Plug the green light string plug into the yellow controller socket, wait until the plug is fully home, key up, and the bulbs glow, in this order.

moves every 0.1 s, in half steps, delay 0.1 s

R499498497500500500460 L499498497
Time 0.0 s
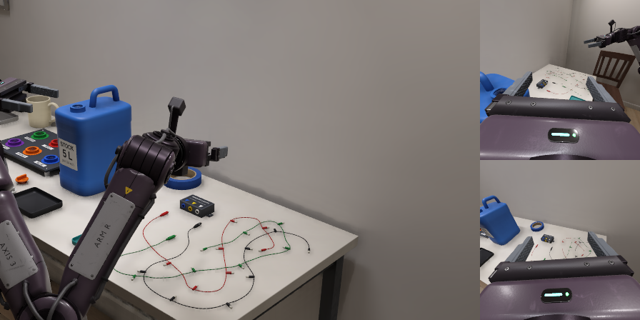C523 R483624559527529592596497472110e435655450 L387625630596507473473501404110e269649600

R495510507495502502460
R491526518489506506460
R486542529482512512500
R483554538474514516500
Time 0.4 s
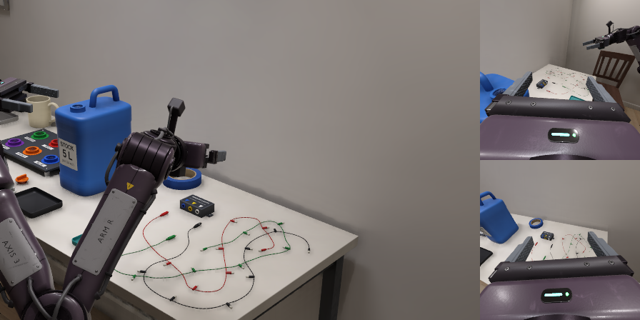C523 R482628562529536589595499469106e437653450 L387625630596507473473501404110e269649600

R481560542472514517460
R482564540472516517460e563456542 L498500499
R480566539473516515460e560458556
R479566541472516517464e558458570
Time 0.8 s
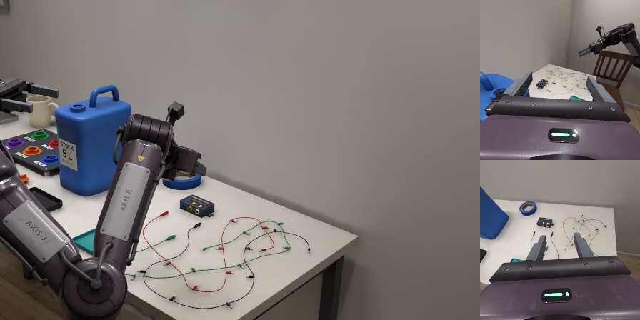C523 R478642571533557575591503458048e450643455 L387625630596507474473501404110e269649600

R480570539472516517500e551464584
R478572541472516517500e541470593
R478574541472516517500e530474598
R475574542472514517500e524466598
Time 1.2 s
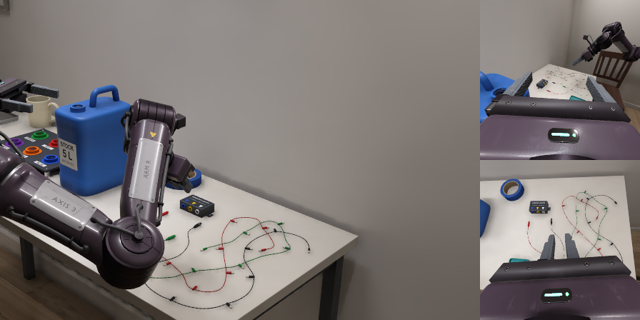C523 R474658581533576557584504445020e461635472 L387625630596507473473501404110e269650600

R473582541472514517500e518460595
R476586540472516517500e507468595
R477584536475514514500e498476587
R479578531480510512500e493482572
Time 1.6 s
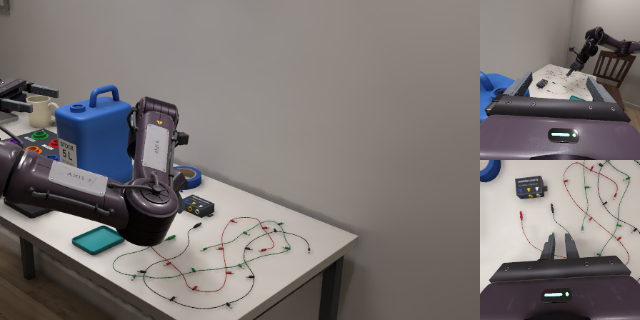C523 R469677591527589535576502435020e465628493 L387625631596507474473501404110e269649600

R485564522486508507500e492488553
R490548513491506505500e494488536
R495526507e496492520
R497510501499500502500e499496508
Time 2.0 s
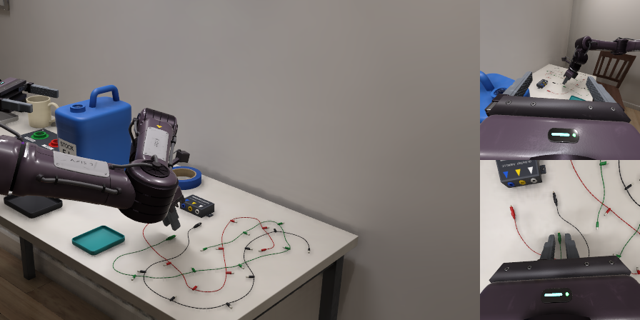C523 R467690596524594525572499431020e463624506 L386625631596507473473501404110e269649600

hold
R499498497
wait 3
R500498496
hold
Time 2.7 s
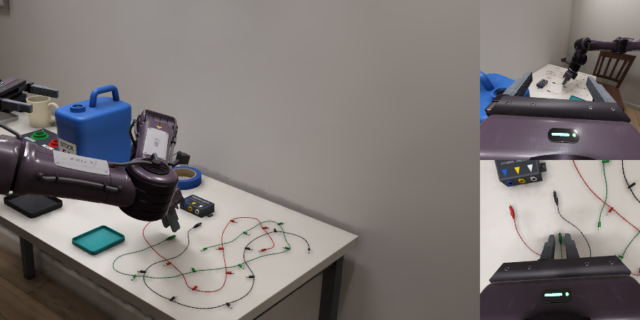C523 R467691596524594525572500431020e463623506 L386625631596507473473501404110e269649600

hold
hold
R493504506
R489512513e495498519
R488518515e495496519
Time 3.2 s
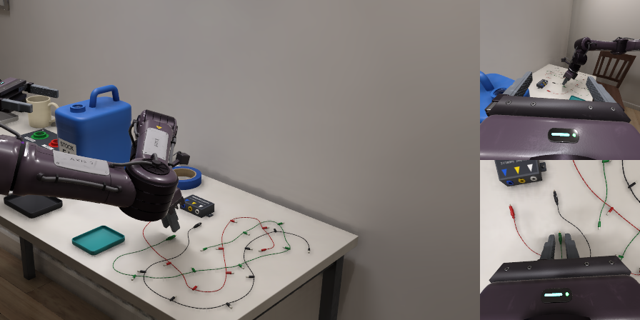C523 R466691596524594525572500431020e463624507 L386625630596507473473501404110e269649600

R492518514e495496517
R495514507
R497510501
R501506496
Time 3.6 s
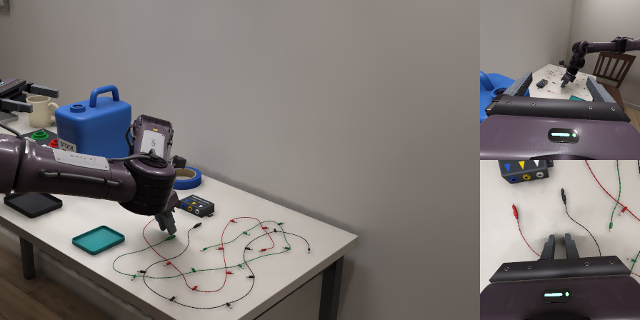C523 R464695600524594525573500431020e462623510 L386625631596507473473501404110e269650600

R502502494
R505502493
R505502493
R505502493
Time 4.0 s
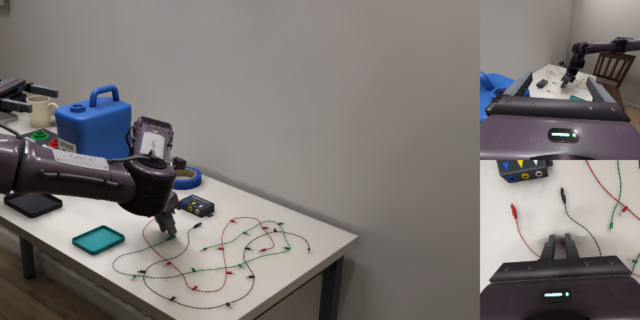C523 R465696599524594525572500431020e462623510 L386625630596507473473501404110e269650600

R505502493
R505502493
R505500493
R502496494
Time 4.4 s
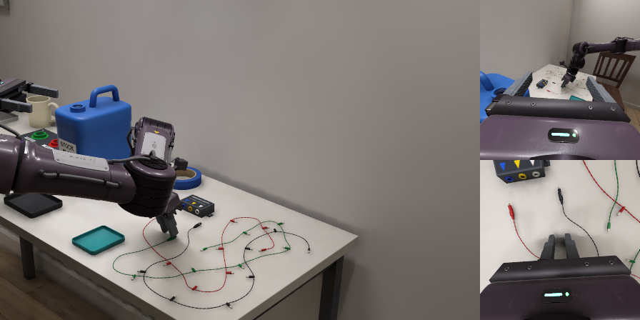C523 R465696598524594525572500431020e463623509 L386625630596507473473501404110e269650600

R502490494
R501490486
R500496474
R499506476
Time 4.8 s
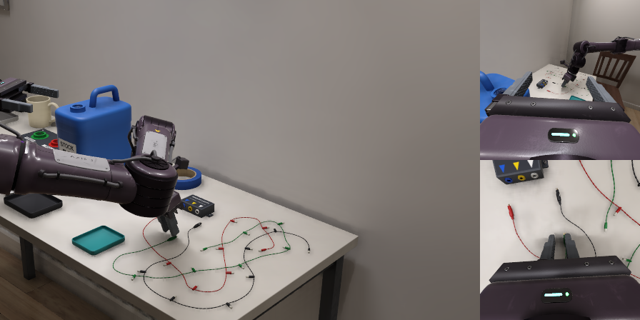C523 R466694597524594525572500431020e463623507 L386625631596507473473501404110e269650600

R501512487
R500514496
R499512497
R499506497
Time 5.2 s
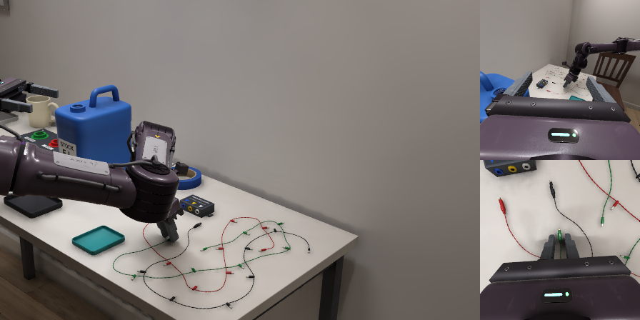C523 R466697594524594525572500431020e464624504 L386625630596507473473501404110e269650600

hold
hold
hold
hold
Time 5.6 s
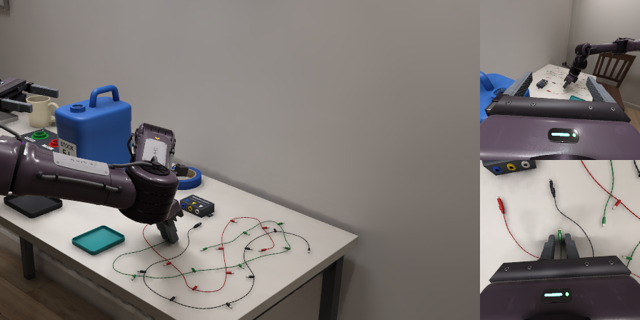C523 R466698594524594525572500431020e464624504 L386625630596507473473501404110e269650600

hold
hold
hold
hold
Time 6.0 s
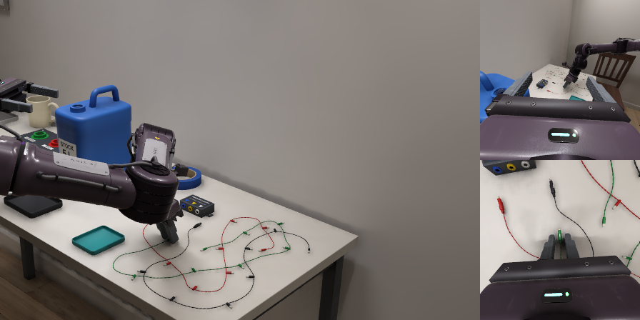C523 R466698594524594525572500431020e464624504 L386625631596507473473501404110e269650600

hold
hold
R499500497500500500480
hold
